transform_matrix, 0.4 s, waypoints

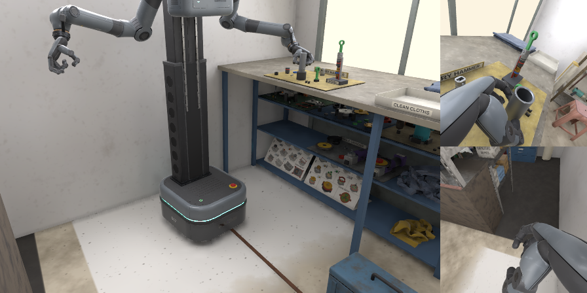R -11 -621 1003, 55 32 -77, -14 -88 -46, 22, tips 17 19 107, 26 73 109, 6 44 75, -13 40 66. L 321 452 934, 44 -69 -58, -75 -63 18, 16, tips 17 -23 108, 26 -67 110, 6 -45 63, -14 -43 56. Base. Camera 1405 -1008 1242, -71 58 -40, 64 77 -2
right matrix: 0.826 -0.135 0.547 -0.011 -0.355 -0.879 0.319 -0.621 0.437 -0.458 -0.774 1.003; gripper: 0.022; thumb: 0.017 0.019 0.107; index: 0.026 0.073 0.109; middle: 0.006 0.044 0.075; ring: -0.013 0.040 0.066
left matrix: 0.490 -0.754 0.437 0.321 -0.360 -0.632 -0.687 0.452 0.794 0.180 -0.581 0.934; gripper: 0.016; thumb: 0.017 -0.023 0.108; index: 0.026 -0.067 0.110; middle: 0.006 -0.045 0.063; ring: -0.014 -0.043 0.056
base: 0.000 0.000 0.000

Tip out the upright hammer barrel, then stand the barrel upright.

right matrix: 0.826 -0.135 0.547 -0.012 -0.355 -0.878 0.320 -0.621 0.437 -0.459 -0.773 1.003; gripper: 0.023; thumb: 0.017 0.018 0.107
left matrix: 0.488 -0.750 0.447 0.320 -0.359 -0.639 -0.680 0.452 0.795 0.172 -0.581 0.927; gripper: 0.000; thumb: 0.022 -0.046 0.100; index: 0.024 -0.043 0.093; ring: -0.013 -0.042 0.057
